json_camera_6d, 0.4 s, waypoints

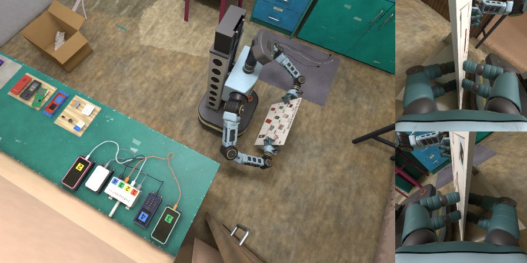R 558 64 1519, 43 -72 55, 71 65 29, 0, tips 19 -7 108, 19 7 108, -19 7 108, -19 -6 108. L 704 -204 1609, -44 90 -1, -83 -42 -37, 0, tips 19 8 107, 19 -6 108, -19 -7 108, -19 7 108. Base. Camera 1774, -1 -32 -95
{"right": {"position": [0.558, 0.064, 1.519], "rotation": [0.560, -0.263, -0.786, 0.706, 0.647, 0.287], "gripper": 0.000, "thumb": [0.019, -0.007, 0.108], "index": [0.019, 0.007, 0.108], "middle": [-0.019, 0.007, 0.108], "ring": [-0.019, -0.006, 0.108]}, "left": {"position": [0.704, -0.204, 1.609], "rotation": [0.335, 0.158, -0.929, -0.831, -0.416, -0.371], "gripper": 0.000, "thumb": [0.019, 0.008, 0.107], "index": [0.019, -0.006, 0.108], "middle": [-0.019, -0.007, 0.108], "ring": [-0.019, 0.007, 0.108]}, "base": [0.000, 0.000, 0.000]}

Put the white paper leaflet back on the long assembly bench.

{"right": {"position": [0.557, 0.029, 1.415], "rotation": [0.562, -0.262, -0.785, 0.705, 0.649, 0.288], "gripper": 0.000, "thumb": [0.019, -0.001, 0.104], "index": [0.019, -0.002, 0.101], "middle": [-0.019, -0.002, 0.100], "ring": [-0.019, 0.002, 0.102]}, "left": {"position": [0.704, -0.240, 1.506], "rotation": [0.334, 0.157, -0.929, -0.832, -0.415, -0.369], "gripper": 0.000, "thumb": [0.019, 0.003, 0.104], "index": [0.019, 0.001, 0.101], "middle": [-0.019, 0.002, 0.101], "ring": [-0.019, -0.003, 0.100]}, "base": [0.000, 0.000, 0.000]}
